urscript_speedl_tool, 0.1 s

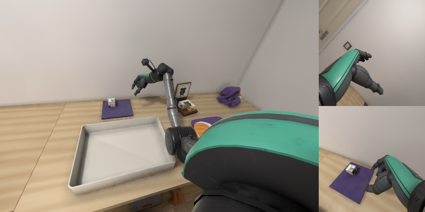R -102 358 620, -53 82 -22, -39 -1 92, 32, tips 14 15 125, 15 79 125, 6 43 74, -10 40 66, -21 39 60. L -505 -51 78, 44 -3 90, 89 19 -43, 96, tips 15 12 123, 21 -106 124, 4 -106 125, -13 -107 122, -28 -104 102. Base. Head -48 31. Camera 1287, 7 59 80, 99 -11 0

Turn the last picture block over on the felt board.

speedl(in_tool([0.145, 0.094, 0.194, 0.00, -0.04, 0.04]), a=5) # right
rq_move(170) # right
set_thumb([0.000, 0.000, 0.000]) # right
set_index([0.000, 0.000, 0.000]) # right
set_middle([0.000, 0.000, 0.000]) # right
set_ring([0.000, 0.000, 0.000]) # right
set_little([0.000, 0.000, 0.000]) # right
speedl(in_tool([0.000, 0.000, 0.000, 0.00, 0.00, 0.00]), a=5) # left
rq_move(0) # left
set_thumb([0.000, 0.000, 0.000]) # left
set_index([0.000, 0.000, 0.000]) # left
set_middle([0.000, 0.000, 0.000]) # left
set_ring([0.000, 0.000, 0.000]) # left
set_little([0.000, 0.000, 0.000]) # left
set_base([0.000, 0.000, 0.00])
set_head([0.00, 0.00])
